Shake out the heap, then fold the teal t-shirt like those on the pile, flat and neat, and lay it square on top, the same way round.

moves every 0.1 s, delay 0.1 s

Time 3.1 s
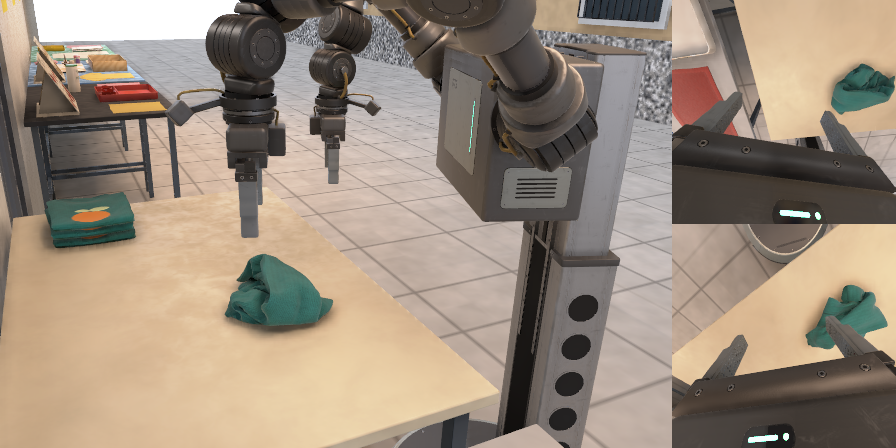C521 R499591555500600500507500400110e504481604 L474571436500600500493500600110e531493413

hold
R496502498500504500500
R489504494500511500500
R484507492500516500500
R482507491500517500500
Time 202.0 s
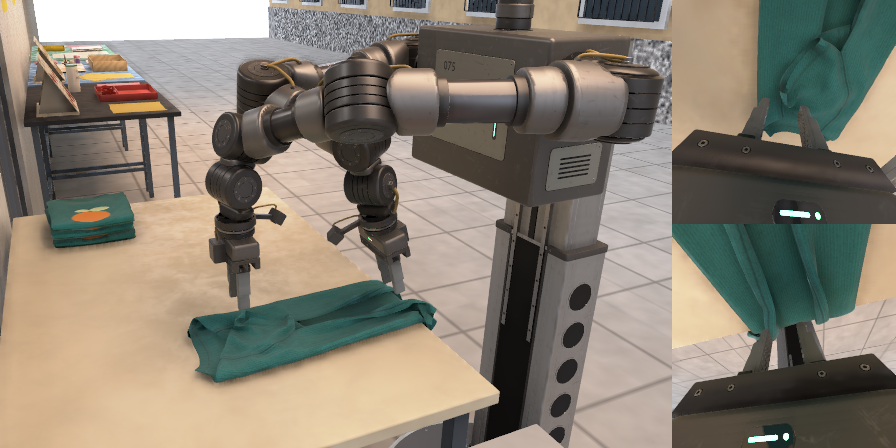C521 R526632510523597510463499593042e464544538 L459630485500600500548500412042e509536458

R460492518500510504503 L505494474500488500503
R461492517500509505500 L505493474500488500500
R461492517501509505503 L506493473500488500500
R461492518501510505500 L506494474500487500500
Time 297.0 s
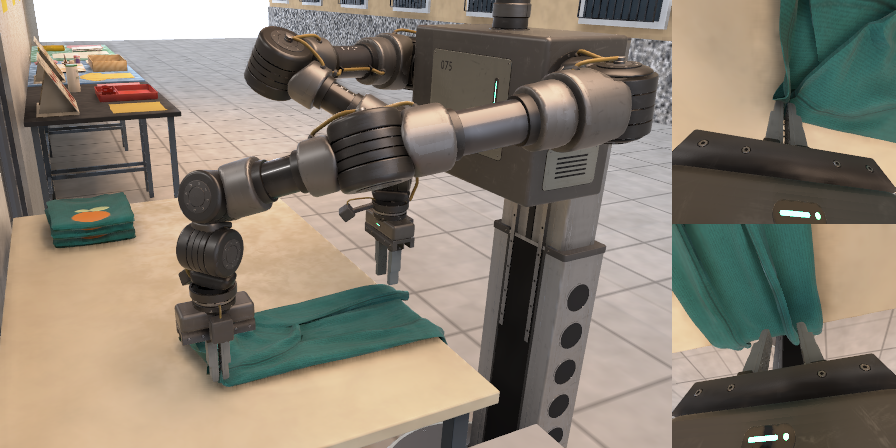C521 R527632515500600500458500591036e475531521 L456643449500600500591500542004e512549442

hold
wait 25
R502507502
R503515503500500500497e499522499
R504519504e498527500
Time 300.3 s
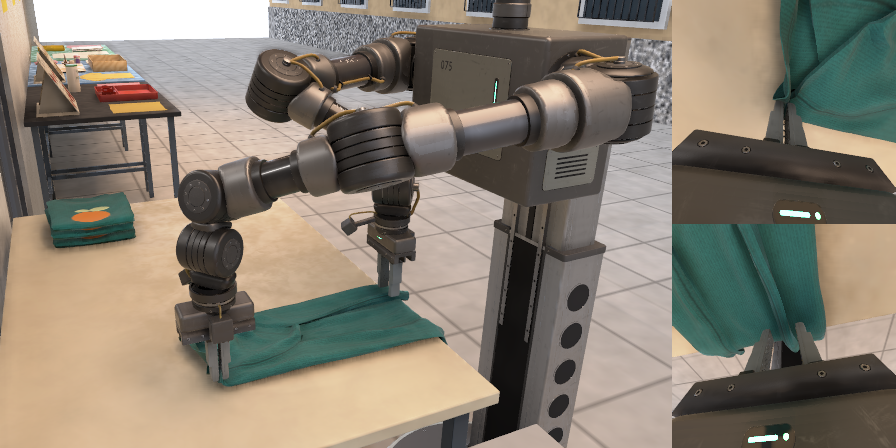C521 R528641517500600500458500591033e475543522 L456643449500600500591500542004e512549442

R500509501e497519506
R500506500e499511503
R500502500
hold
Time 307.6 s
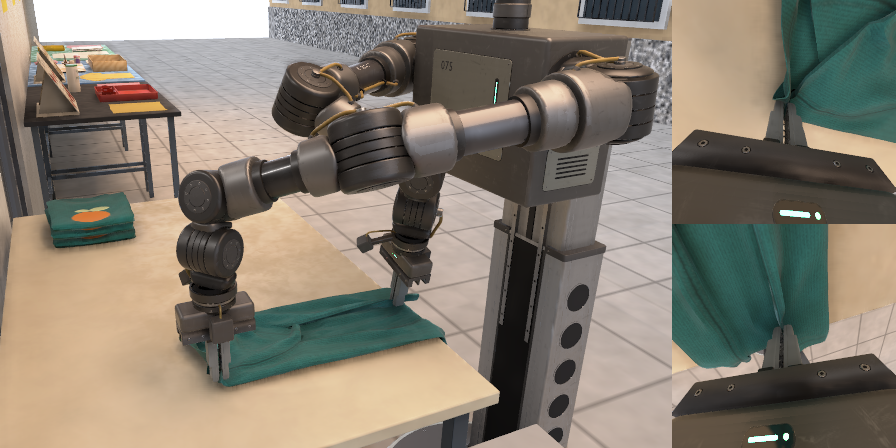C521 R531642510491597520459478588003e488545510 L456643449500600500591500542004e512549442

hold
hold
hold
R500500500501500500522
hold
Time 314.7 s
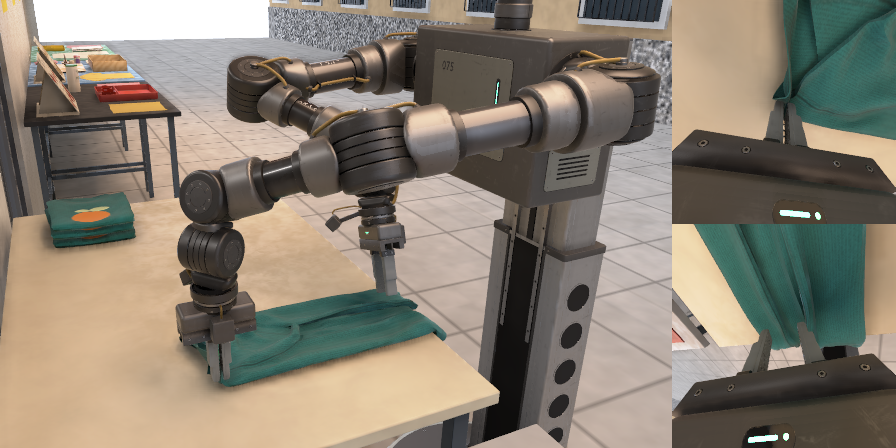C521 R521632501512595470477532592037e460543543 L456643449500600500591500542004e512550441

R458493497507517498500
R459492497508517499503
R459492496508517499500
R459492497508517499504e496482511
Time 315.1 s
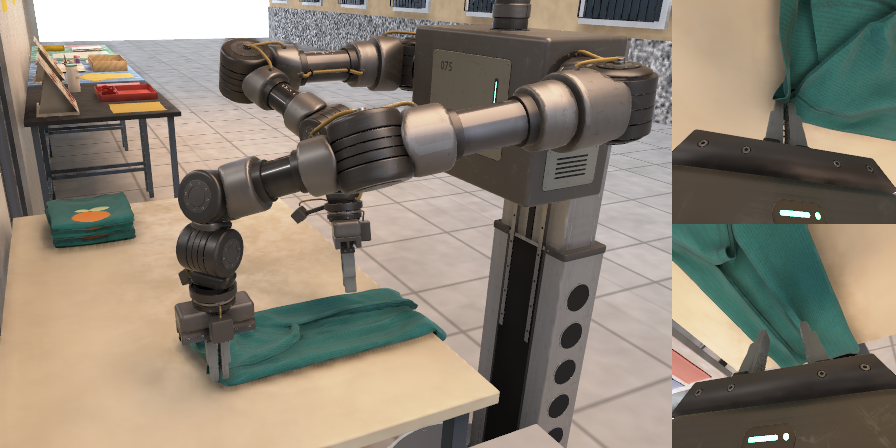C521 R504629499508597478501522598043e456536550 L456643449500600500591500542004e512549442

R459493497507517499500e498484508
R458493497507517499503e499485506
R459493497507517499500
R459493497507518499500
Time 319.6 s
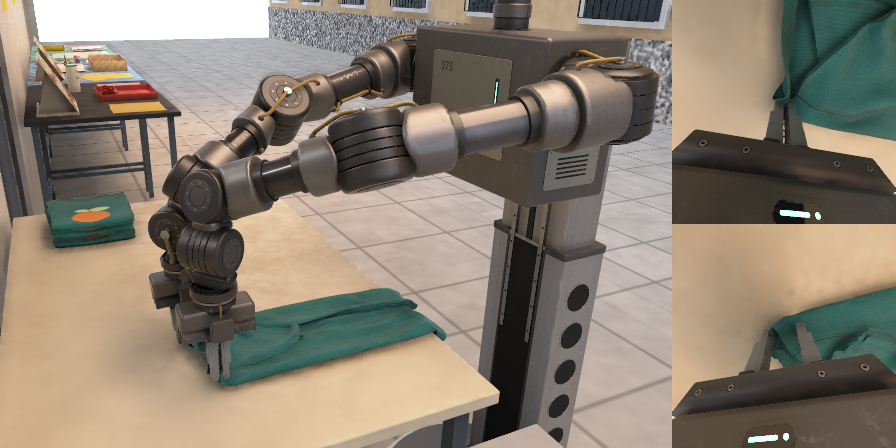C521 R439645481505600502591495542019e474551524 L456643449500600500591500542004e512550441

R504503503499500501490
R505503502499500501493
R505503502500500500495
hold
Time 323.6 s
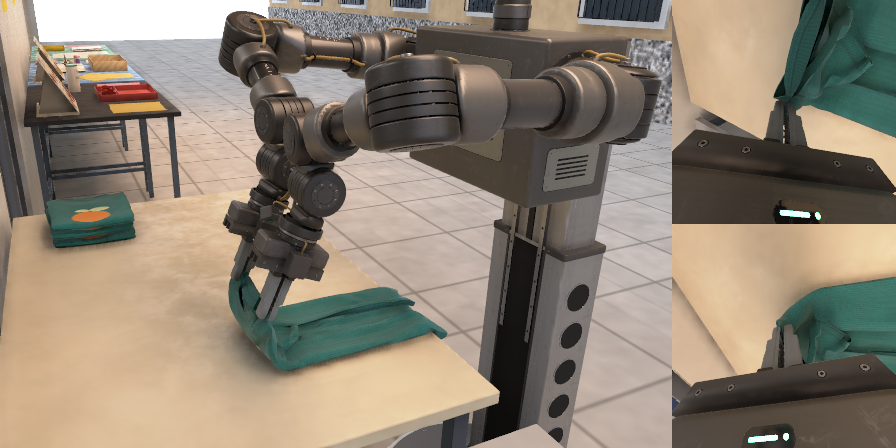C521 R458621490464591482583540538004e458525547 L473621457463591483583540538004e522531419

B490500500
B475500500
R503498501500500501500 B460500500
R506496503 B449500500
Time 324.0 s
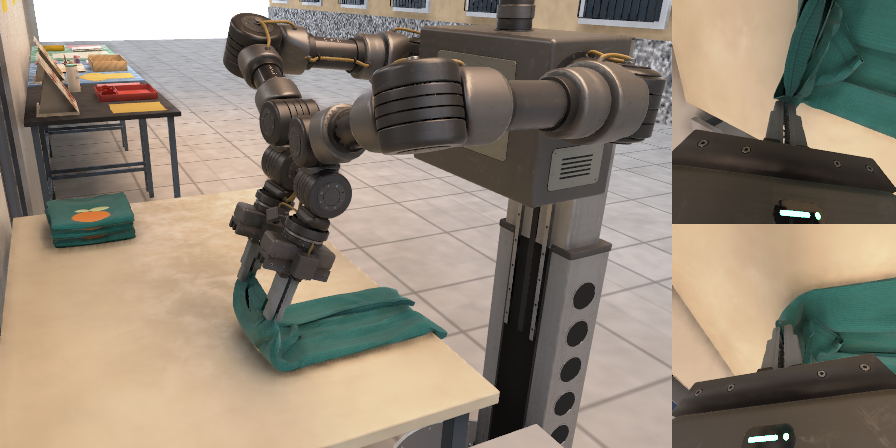C521 R465622493464592483583540538004e467525551 L480622460464592483583539538004e530531423

B445500499
B448500499
B456500500
B471500500
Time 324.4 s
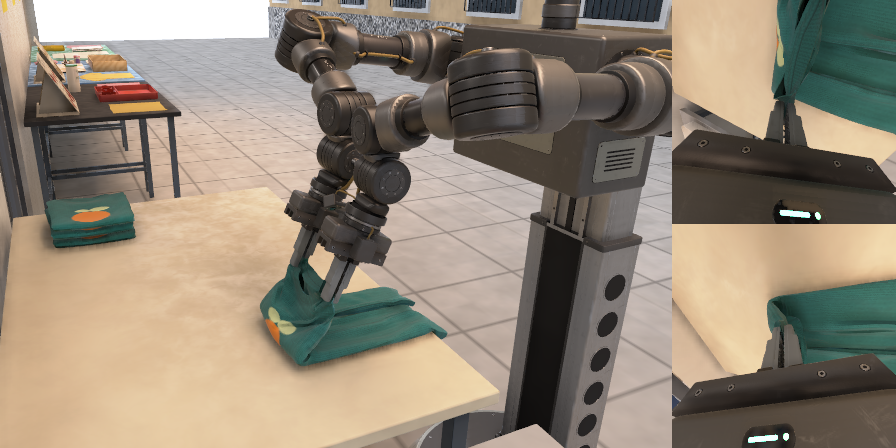C521 R487620504462591482583541538004e487525561 L503619471463591483583541538004e550531433

B487500500
hold
hold
hold
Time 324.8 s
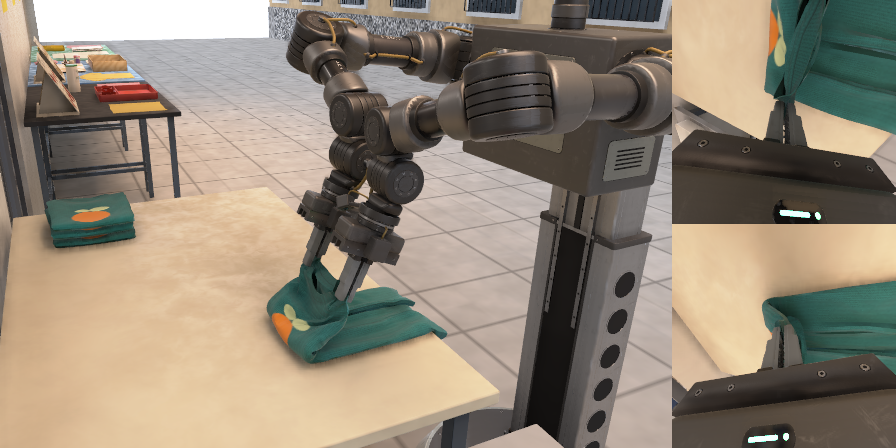C521 R489621505463591483583540538004e490525562 L504621472463592483583540538004e552531435

hold
hold
hold
L499500500
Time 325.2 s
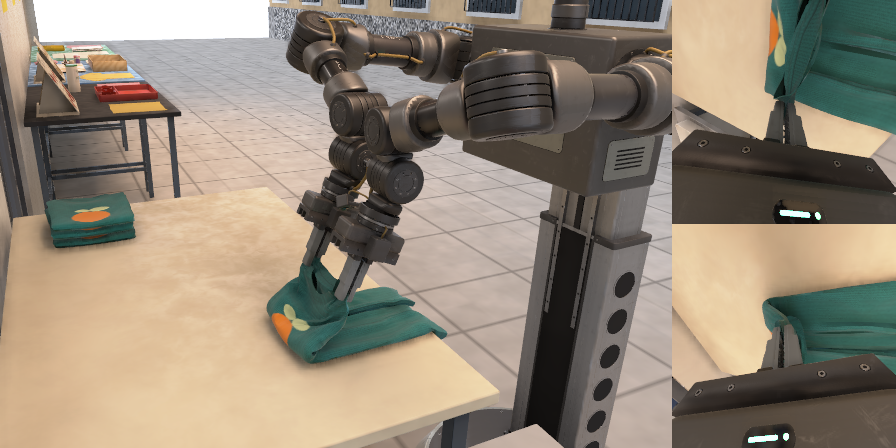C521 R489621505463591483583541538004e490525562 L504621472463591483583540538004e552531435

hold
hold
hold
hold
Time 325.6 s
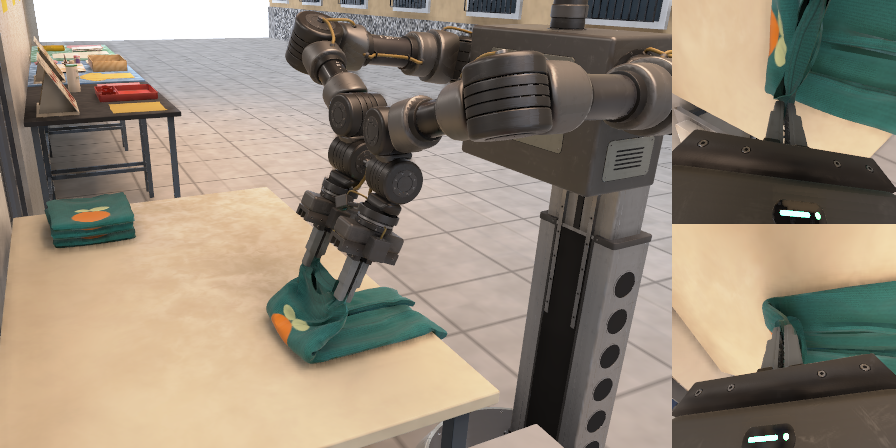C521 R489621505463591483583541538004e490525562 L504621472463591483583540538004e552531435

hold
B492500500
B478500500
B462500500
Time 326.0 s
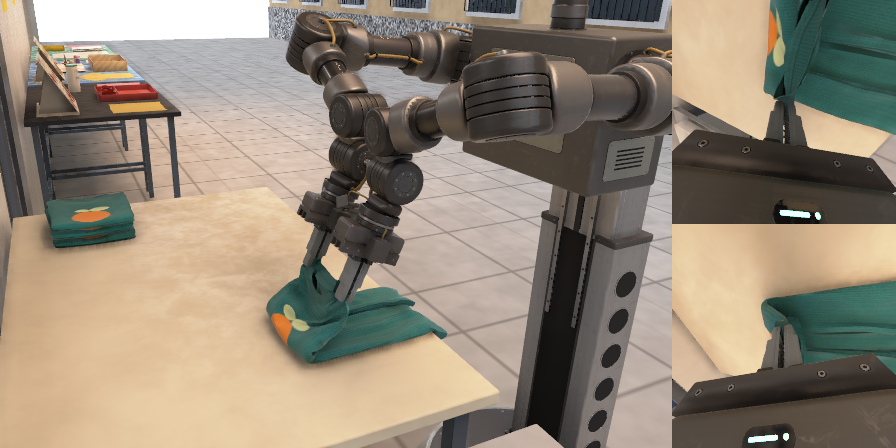C521 R491622506464592483583540539004e493525564 L506622473464592483583540538004e556531437

B452500500
B448500500
B450500500
B461500500
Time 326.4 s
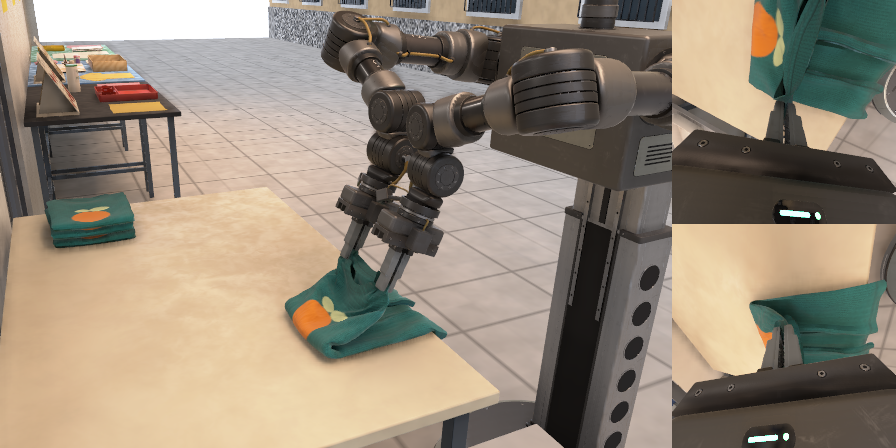C521 R513620517463591482583541538004e512525573 L528619484463591483583541538004e575530446

B476500499
hold
hold
hold
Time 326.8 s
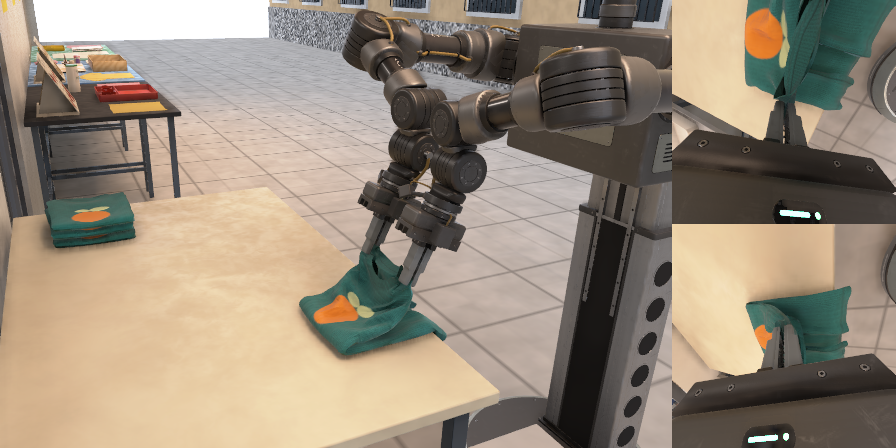C521 R516621519463591483583541538004e517525576 L532621486463592483583540538004e580531449

hold
hold
hold
hold
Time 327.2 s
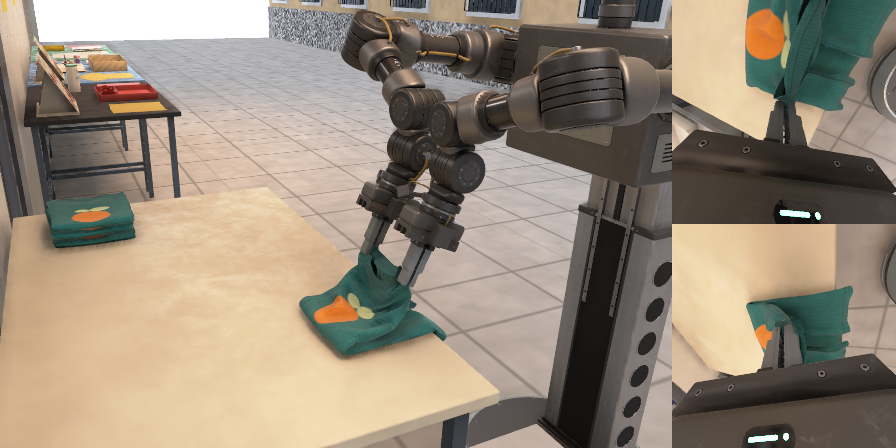C521 R517621519463591483583541538004e517525576 L532620486463591483583541538004e580531449

hold
hold
hold
hold
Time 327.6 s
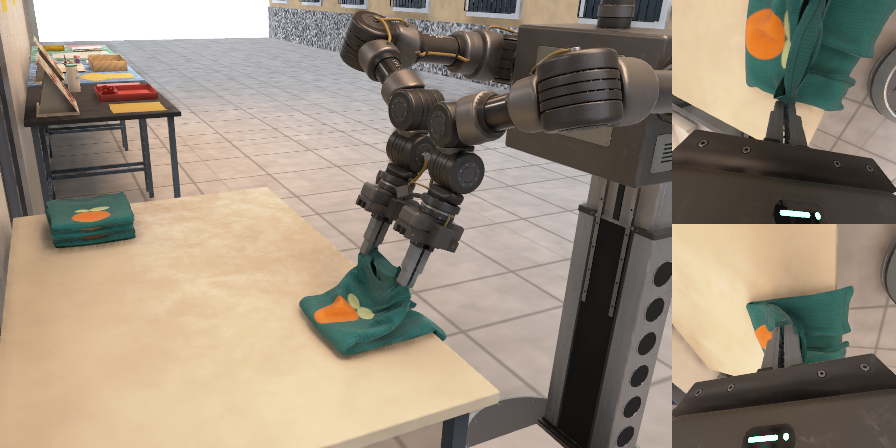C521 R517621519463591483583541538004e517525576 L532621486463591483583540538004e580531449

hold
hold
R503504502499500503500 L504504501499500502500
R507507504498500505500 L507507503498500505500
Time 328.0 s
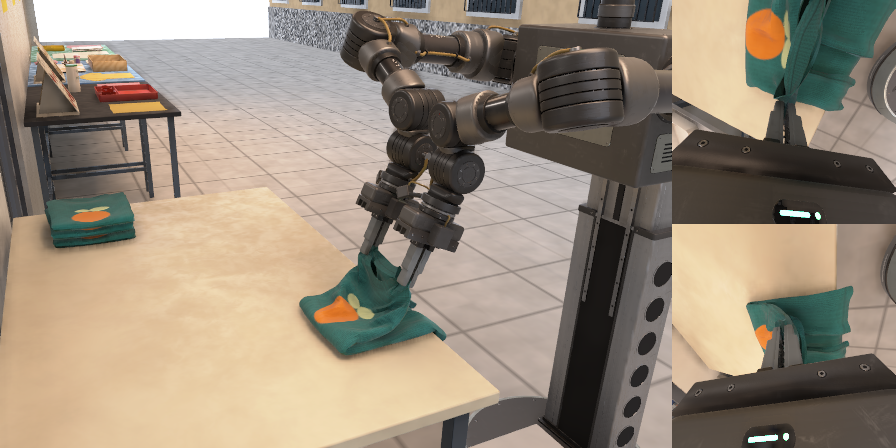C521 R517621519462591482583542538004e517526576 L532621486463591483583541538004e580531449

R510509505497500506500 L510510505497500507500e495504508
R509509505497500506500 L509509504497500507500e493501511
R508509505497500507500 L509509504497499506500e493502512
R508508504497500507500 L509509504497499506500e492503514
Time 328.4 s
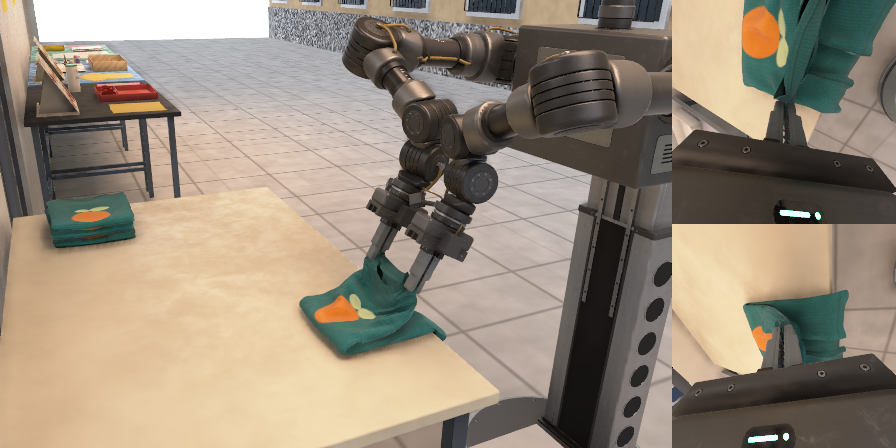C521 R520625521455586479579550536004e519529572 L536625488455587479579550536004e578532452

R509510504498500506500 L509510504497500506500e492506514
R508511503498500506500 L508510504497500506500e492510514
R507511503497500506500 L507511504497500506500e492512515
R500500500500500500500 L500500500500500500500
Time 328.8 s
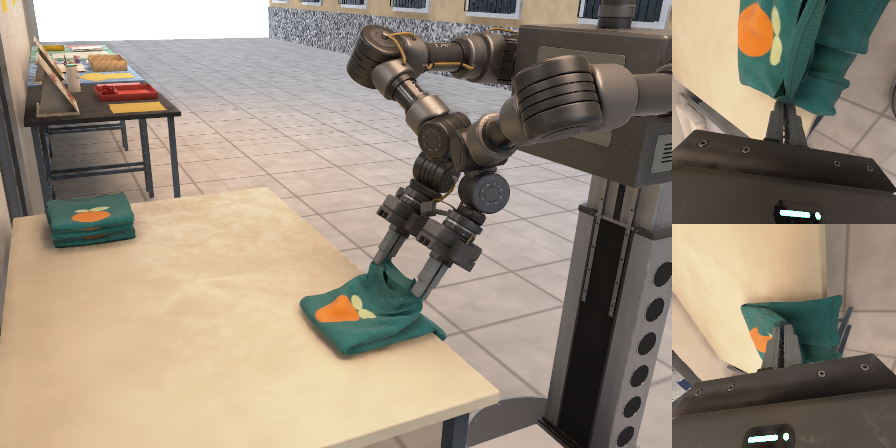C521 R524629522448582476574558534004e522534567 L539629490448582476574558534004e575536458

hold
hold
hold
hold
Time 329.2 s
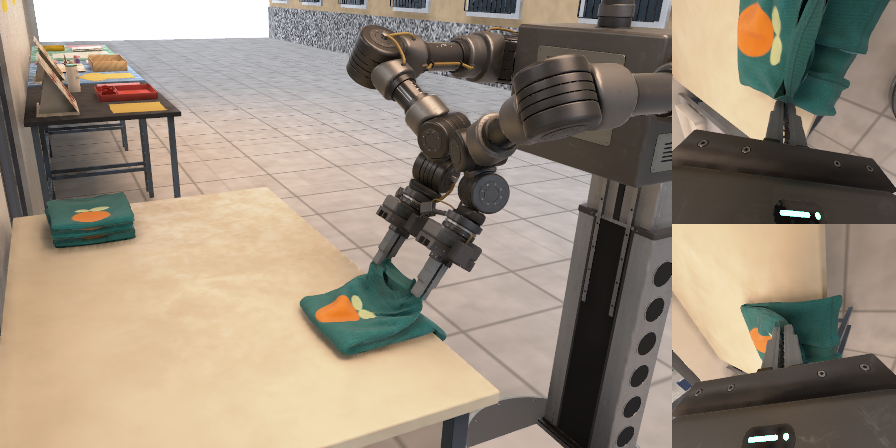C521 R523628522449583477575556535004e521532568 L538628489449583476575556535004e576534456

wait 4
R501502501500496501500 L501502501500504501500
R502504501499492501500 L502504501500508501500
R503505502499490501500 L503505501499510501500
R503505502499491502500 L503505502499509502500
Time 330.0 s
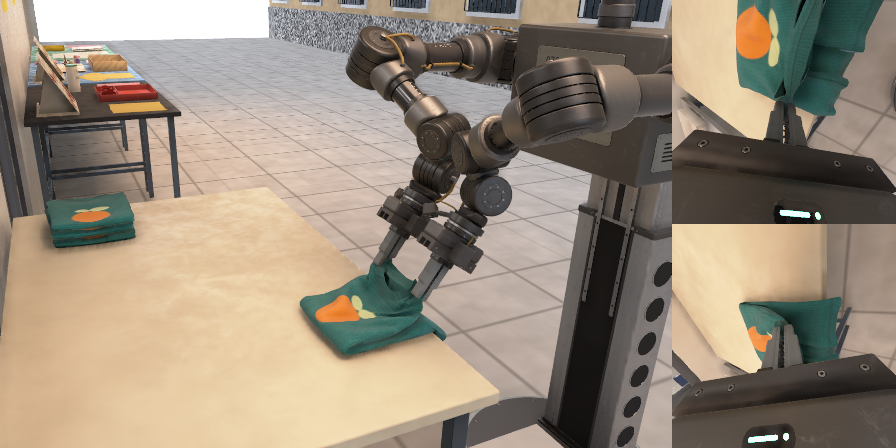C521 R523629523451583473572556540004e519534571 L539629489447583480577556529004e577536453

R504507502498492503500 L504507502499508503500
R506509503497494503500 L506510503499506504500
R507510503497495504500 L507511503499505505500
R507511503497495504500 L507511503499505505500
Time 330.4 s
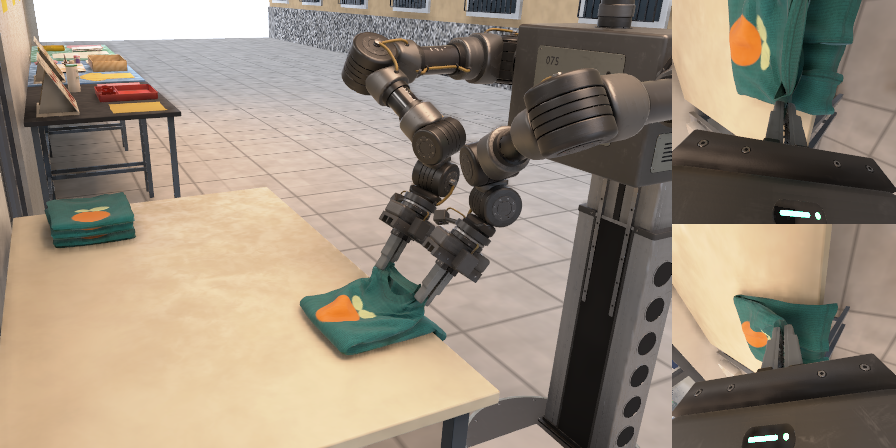C521 R525632524451580466566560545004e518538573 L541632490442580484577560521004e579541450

R506511503497496504500 L507511502499504505500
R506511503497498504500 L506511503499502505500
R506511502497499504500 L505511503499501505500
R505510502497499504500e506512489 L504510502499501505500
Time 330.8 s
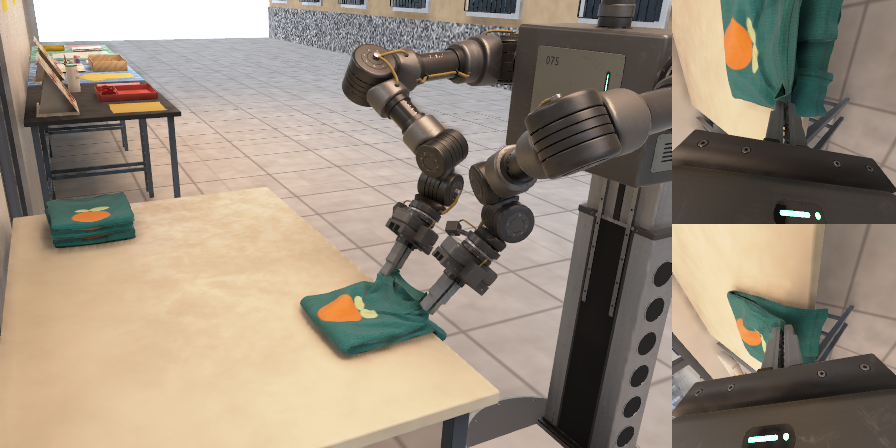C521 R528637525448576460560565546004e519545572 L543637492436576486574565516004e580547450

R503507502498499503500e506509493 L503507501
hold
R500500500
hold
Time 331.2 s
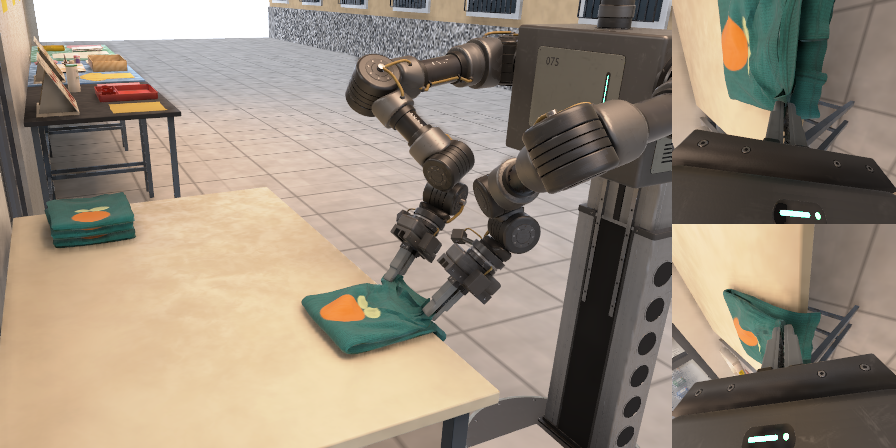C521 R529639525446573458558568545004e520547570 L544639492433573486571568515004e580550450

hold
hold
R502501501500500501500 L502500501500500501500
R504502502499500502500 L504501502500501502500
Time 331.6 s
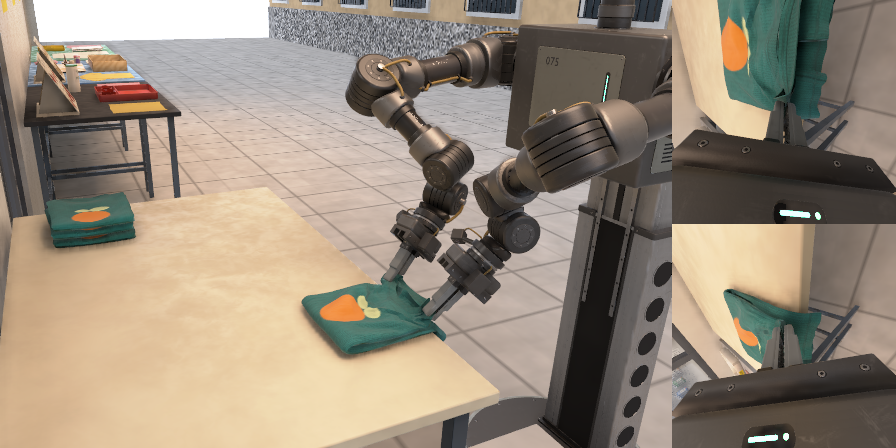C521 R529639525446573458558568544004e520547569 L544639492433573486571568515004e580550450

R505502503 L506503502499500503500
R505502502499500502526 L506503502499500503526
hold
R501501501499500501500
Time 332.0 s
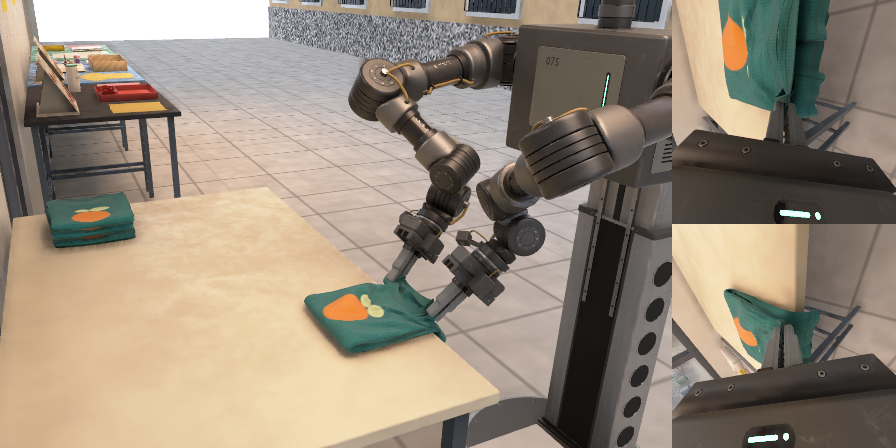C521 R531640526445571457556570544006e523550566 L546640493431571486569571515005e579553452

R500500500
hold
hold
L501500500
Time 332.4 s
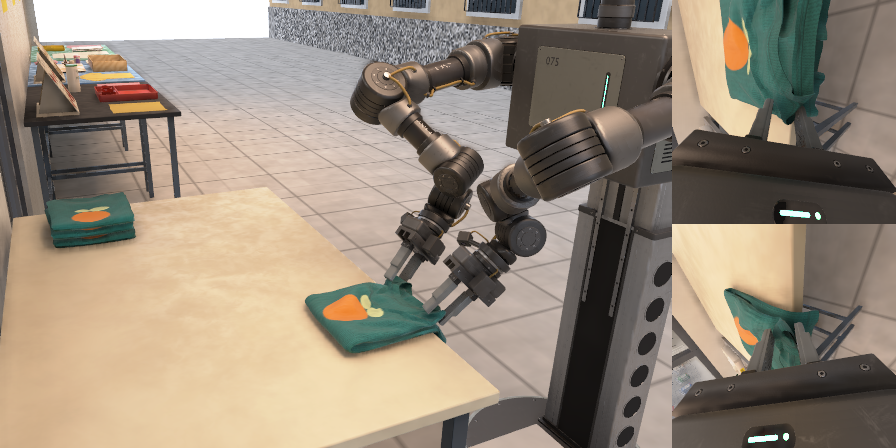C521 R531640526444571456556571543030e523550566 L546640493431570485569571514030e579553452

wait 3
B499500500
B491500500
B477500500
B462500500
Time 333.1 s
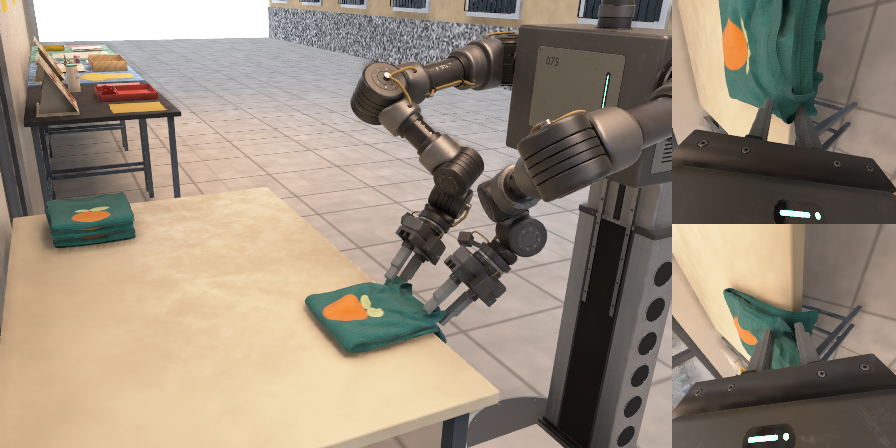C521 R532641527444571457556571543030e527550568 L548641494431571486569571515030e583553454

B450500500
B444500500
R502498501 B443500500
B446500500
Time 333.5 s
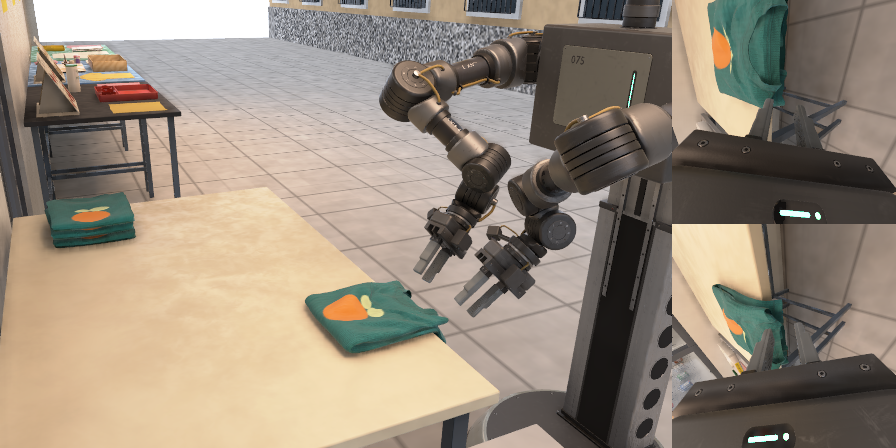C521 R553640537444570456556571543030e547550578 L568640504430570485569571514030e604553464

B454500500
B467500500
B481500500
hold
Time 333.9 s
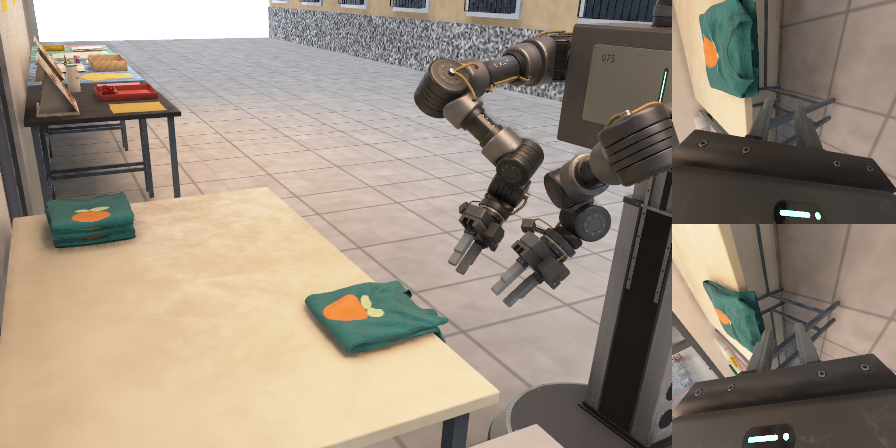C521 R569640545444570456556571543030e561550585 L584640512430570485569571514030e617554470

hold
hold
hold
hold
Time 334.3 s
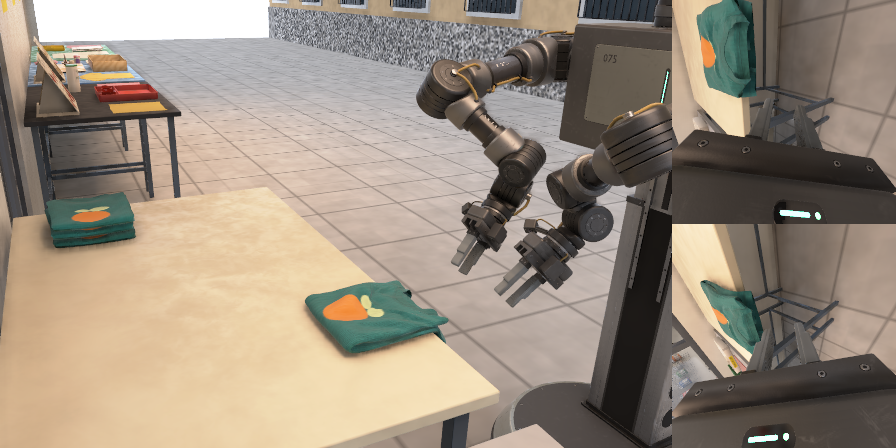C521 R568640544444571457556571543030e560550584 L583640511431571486569571515030e617553470

hold
hold
hold
R493501496498501503510 L493501497499499504510
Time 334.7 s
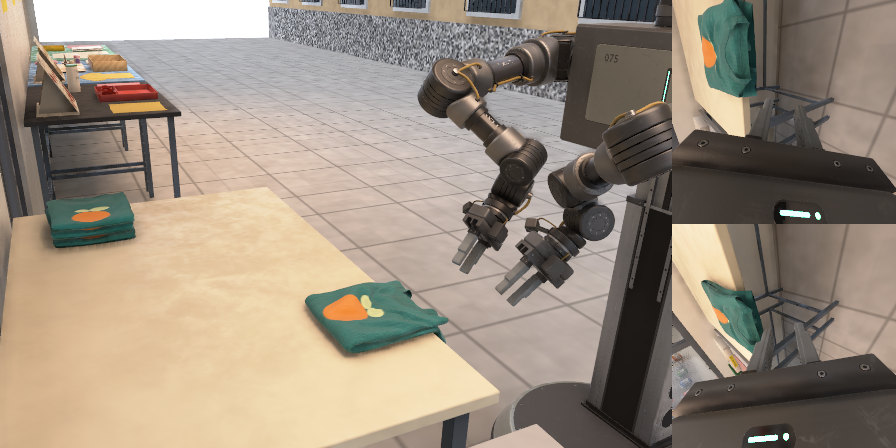C521 R568640545444571456556571543030e561550585 L584640511431571485569571514030e617553470

R487502492495501507520 L486502494498498508520
R483503489494501509500 L482503491498498510500
R482504489494502508511 L481503491498498510519
R481503489494502508500 L481503491498498510500
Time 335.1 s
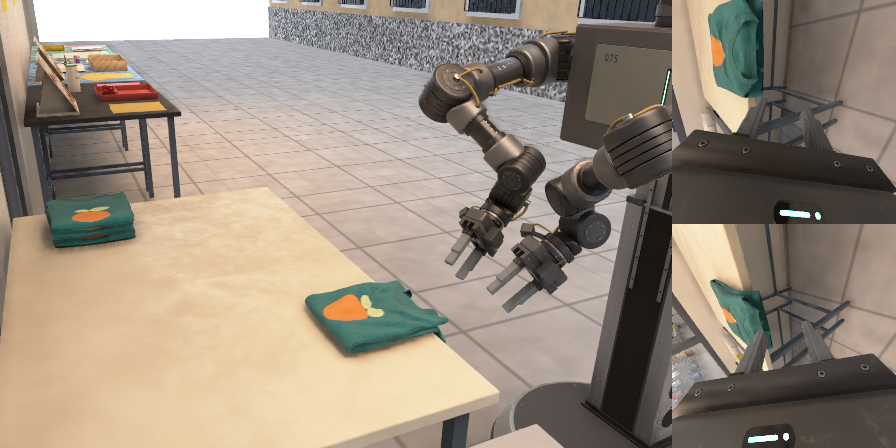C521 R563641541437562453550578538057e562554584 L578641509424563482561578514056e616553472

R482503490493502509510e500515504 L481503491497498510510
R483502490493501509500e500512506 L482502491497498510500
R484502491494501508500e500508504 L483501493498498510500
R489501494497501505500e501503499 L489501495
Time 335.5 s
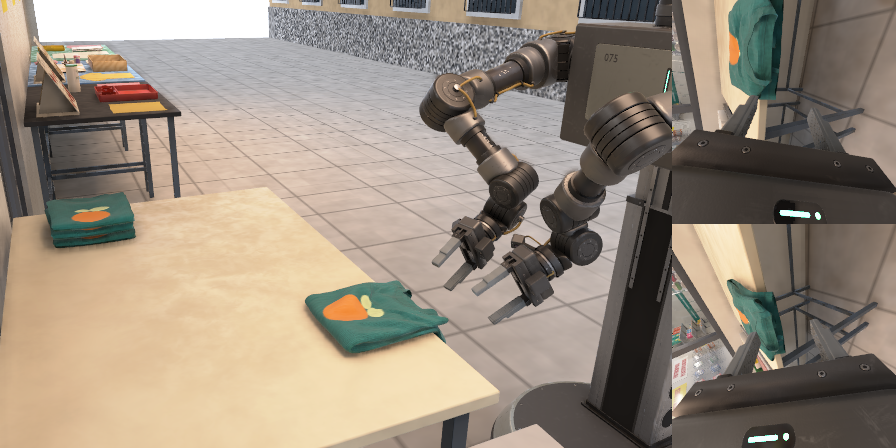C521 R556642537430550450541586529070e562559585 L571642505417551478549586513070e612551480

hold
hold
hold
hold
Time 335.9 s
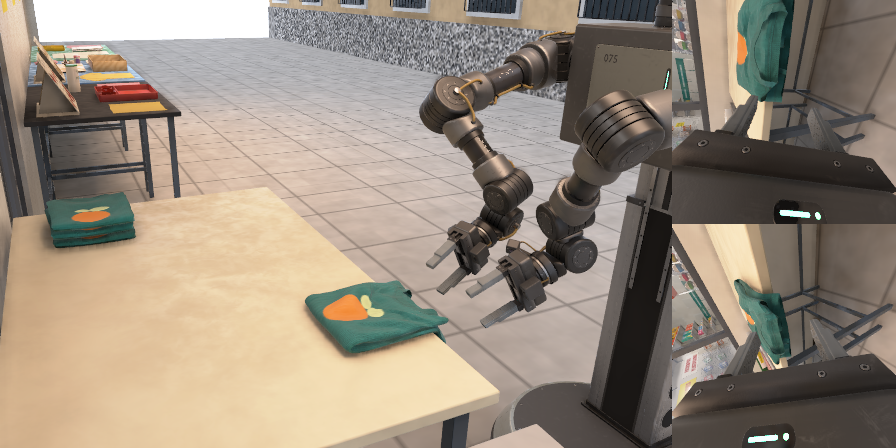C521 R554643536428547449539588527070e562559585 L569643504415547477546588513070e611551482

hold
hold
hold
Re498505505 Le501502498
hold
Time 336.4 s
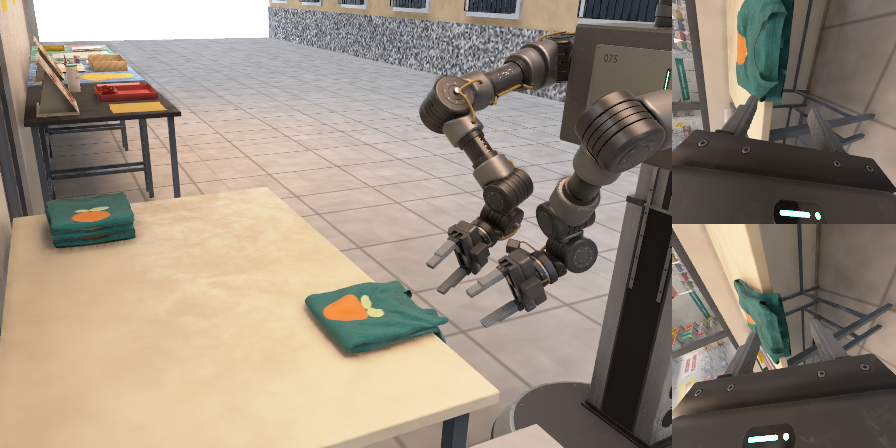C521 R554642536428547449539588527070e562560585 L569643504415548477546588513070e611551481

Re496509508 L500499500e502504494
Re496509508 Le503504492
Re495512510 Le504506490
Re495513511 Le504506491
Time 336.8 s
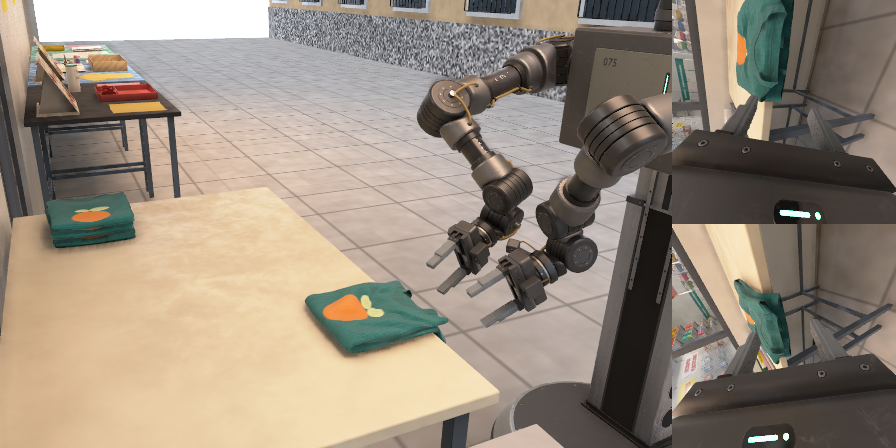C521 R554642536428547449539588527070e560563588 L569642504415548477546588513070e612553479

R501500500e495516513 Le504508490
Re495519515 Le505509488
Re495523517 Le506510487
Re496527520 Le507512486
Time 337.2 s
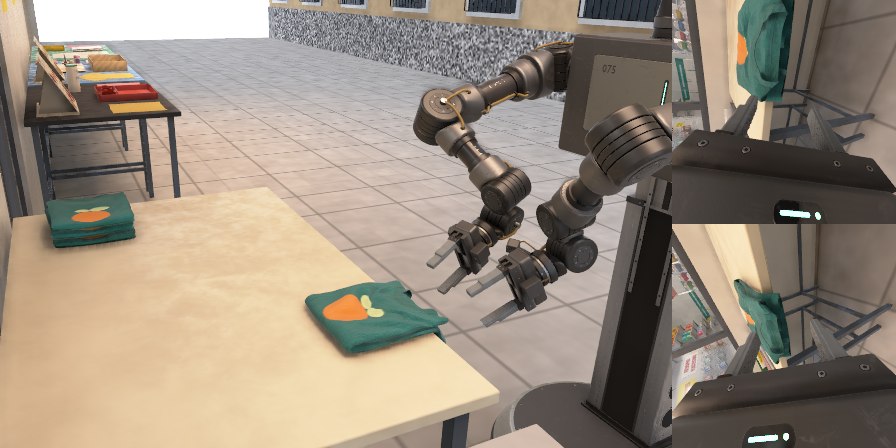C521 R554642536428547450539588527070e558571594 L569642504415548477546588513070e614556474

Re496532523 Le508514485
Re497535526 Le510516483
R501500500e499538528 Le511520482
Re500539529 Le513523481
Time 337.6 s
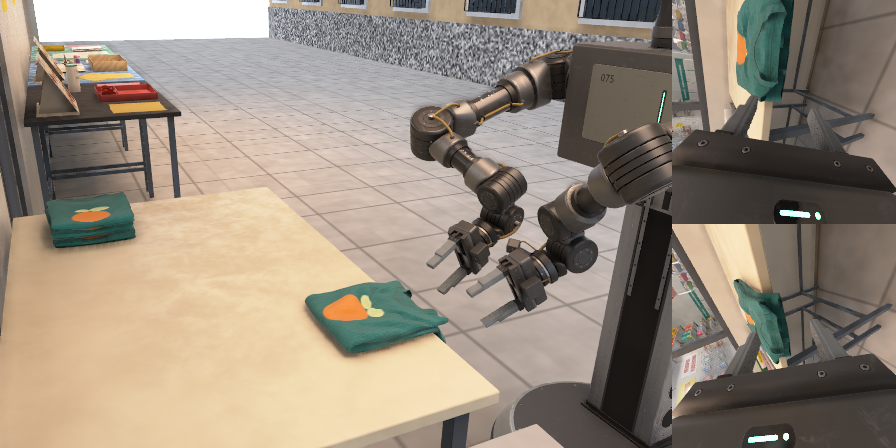C521 R554643536428548450539588527070e557585605 L569642504415548477546588513070e619563467

Re503540527 Le515526480
Re506542524 Le517531480
Re509544522 Le520536480
Re511545520 L500500501e522541481
